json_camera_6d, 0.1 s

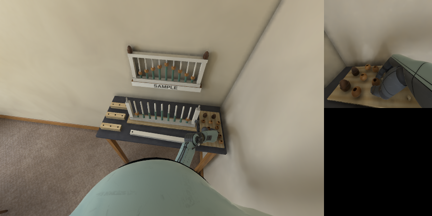R 337 153 969, 19 -15 97, 97 20 -16, 13, tips 21 33 149, 21 78 151, 8 52 90, -13 48 80. Base. Head -9 53. Camera 1687, 0 -61 -79
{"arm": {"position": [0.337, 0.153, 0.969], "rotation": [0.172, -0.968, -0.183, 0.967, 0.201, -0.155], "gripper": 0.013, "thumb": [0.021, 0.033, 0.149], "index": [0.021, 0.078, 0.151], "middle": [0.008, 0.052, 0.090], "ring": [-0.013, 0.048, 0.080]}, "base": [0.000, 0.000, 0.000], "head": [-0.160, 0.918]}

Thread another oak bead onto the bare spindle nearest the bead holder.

{"arm": {"position": [0.337, 0.153, 0.969], "rotation": [0.171, -0.968, -0.182, 0.967, 0.200, -0.156], "gripper": 0.000, "thumb": [0.020, 0.038, 0.147], "index": [0.021, 0.073, 0.149], "middle": [0.008, 0.052, 0.086], "ring": [-0.013, 0.048, 0.076]}, "base": [0.000, 0.000, 0.000], "head": [-0.159, 0.918]}
